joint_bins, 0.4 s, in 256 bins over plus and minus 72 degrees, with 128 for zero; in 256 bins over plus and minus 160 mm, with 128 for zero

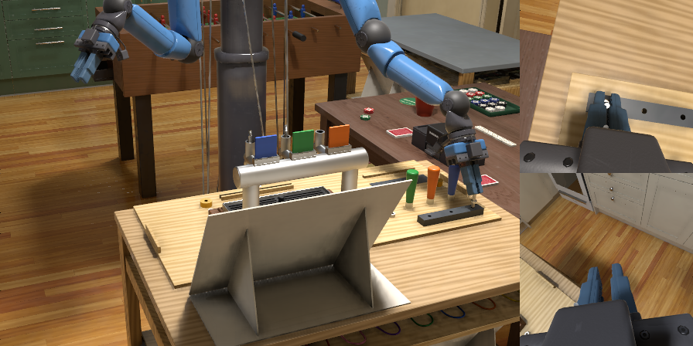R joints 43 -12 139 6 -78 -7, 392 -478 341, 62 -45 -64, -58 -81 0, 16. L joints 29 29 45 14 -43 -24, 642 487 77, 53 11 -84, 21 -98 0, 7. Torso joints 840. Base. Camera 2126 -322 838, -90 15 -41, 17 99 1

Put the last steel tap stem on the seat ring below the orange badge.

128 128 128 128 128 128 42 118 112 170 118 104 146 0 128 128 128 128
